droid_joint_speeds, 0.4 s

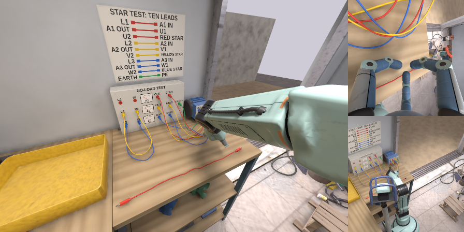R joints 11 -14 118 -44 44 142, 412 -204 933, 29 -58 -76, -62 -72 32, 20, tips 0 -18 133, 16 9 133, -15 9 133. Torso joints 40. Base. Head -24 30. Camera 100 173 1307, 79 -35 -51, -41 -91 0

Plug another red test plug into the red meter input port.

[0.49, 0.15, -0.01, 0.17, 0.03, 0.14, 0.86, 0.000, 0.000, 0.000, 0.000, 0.000, 0.000, 0.000, 0.000, 0.000, 0.000, 0.000, 0.000, 0.000, 0.00, 0.00]
